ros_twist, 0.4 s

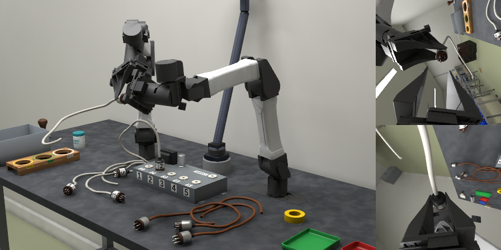R 399 -45 326, 57 45 -68, -82 26 -51, 31. L 414 30 346, 4 -100 -3, 55 4 -84, 47. Camera 1539 1266 692, -71 -65 -25, -67 74 -2

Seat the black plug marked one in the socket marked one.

right_twist: {linear: {x: 0.000, y: 0.000, z: 0.000}, angular: {x: 0.00, y: 0.00, z: 0.00}}
right_gripper: {position: 0.021}
left_twist: {linear: {x: 0.000, y: -0.002, z: -0.002}, angular: {x: -0.01, y: -0.02, z: 0.00}}
left_gripper: {position: 0.047}
